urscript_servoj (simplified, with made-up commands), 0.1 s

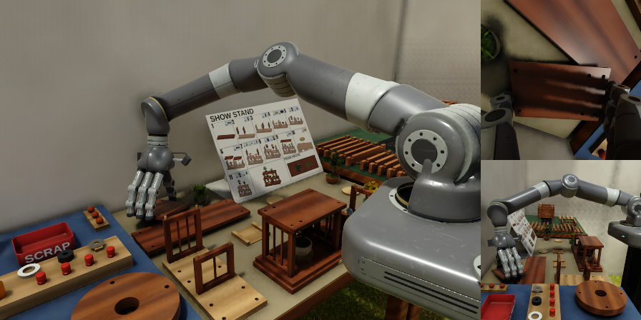R joints 18 72 43 54 -53 83 -123, 764 65 41, -10 23 -97, -36 90 25, 152, tips 0 -100 172, 30 92 178, 0 90 178, -30 88 177. Torso joints 715. Base. Camera -24 625 524, 60 -72 -35, -78 -63 -3
servoj([0.3149, 1.2604, 0.7532, 0.9351, -0.9256, 1.4409, -2.1439])
rq_move(0)
set_thumb([0.000, -0.100, 0.172])
set_index([0.030, 0.092, 0.178])
set_middle([0.000, 0.090, 0.178])
set_ring([-0.030, 0.088, 0.177])
set_torso([0.715])
set_base([0.000, 0.000, 0.0000])

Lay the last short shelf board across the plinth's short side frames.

servoj([0.2919, 1.2826, 0.7517, 0.8862, -0.9564, 1.5320, -2.3701])
rq_move(2)
set_thumb([0.000, -0.085, 0.178])
set_index([0.030, 0.086, 0.180])
set_middle([0.000, 0.087, 0.179])
set_ring([-0.030, 0.076, 0.180])
set_base([0.000, 0.000, 0.0005])
